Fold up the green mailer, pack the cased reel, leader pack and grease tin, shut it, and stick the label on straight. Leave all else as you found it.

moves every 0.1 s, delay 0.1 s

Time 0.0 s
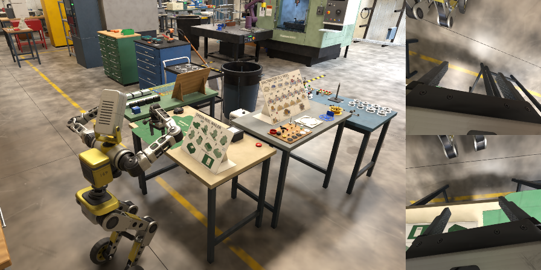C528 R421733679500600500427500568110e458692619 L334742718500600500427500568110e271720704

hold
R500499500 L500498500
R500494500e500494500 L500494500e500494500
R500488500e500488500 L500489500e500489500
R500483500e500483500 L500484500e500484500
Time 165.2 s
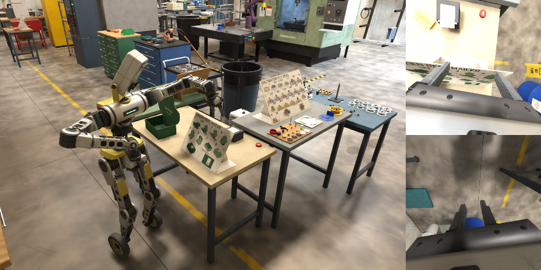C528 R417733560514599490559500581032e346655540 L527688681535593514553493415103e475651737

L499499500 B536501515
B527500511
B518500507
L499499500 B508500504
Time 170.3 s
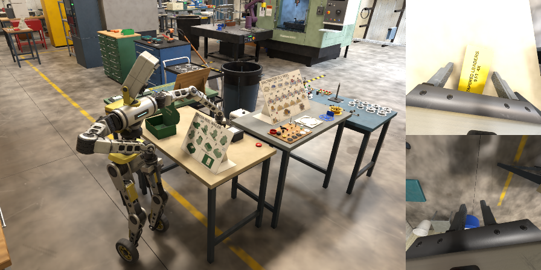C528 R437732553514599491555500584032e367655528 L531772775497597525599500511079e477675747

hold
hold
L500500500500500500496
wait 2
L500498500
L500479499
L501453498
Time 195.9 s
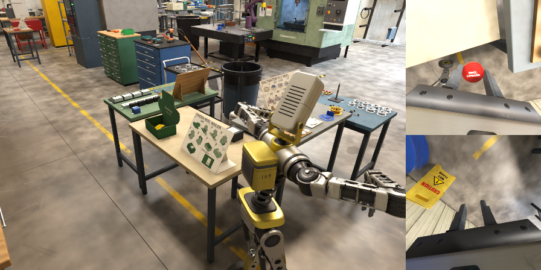C528 R689732497517599504476500597032e660655430 L625748679500600500599500516047e560671657

L527492439499503501500
L527492439499503501500
L528492439500503500500
L528491440500503499500
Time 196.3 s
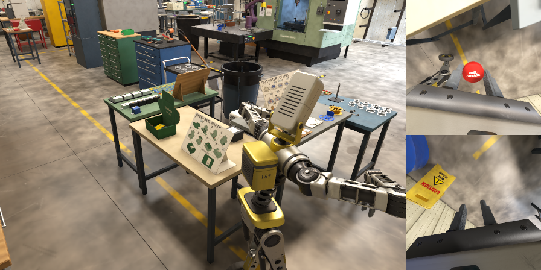C528 R689732497517599504476500597032e660655430 L638744653500600500599500510047e566671659

L527491440499503500500
L527491440499503500500
L527491440499503500500e553498494
L528491440500503500500
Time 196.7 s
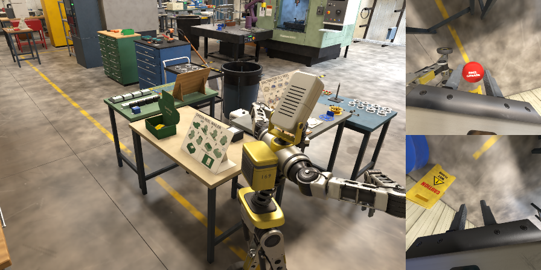C528 R689732497517599504476500597032e660655430 L650740628500600500600500506047e583672659

L528491440500503500500
L527492440499503500500
L527492440499503500500
L527491440500503500500e555496468
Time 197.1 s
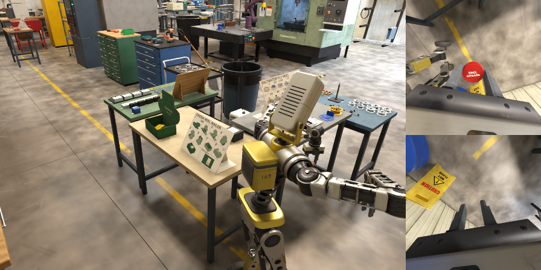C528 R689732497517599504476500597032e660655430 L662737602500600500600500501047e608672653

L528491440500504499500
L522493453
L510496477
hold
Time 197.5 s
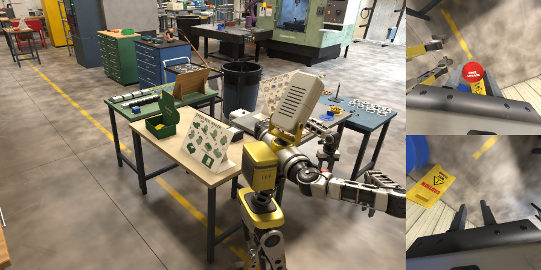C528 R689733497517599504476500597032e660655430 L672734581500600501600500497047e629671639

L500500501
hold
hold
hold
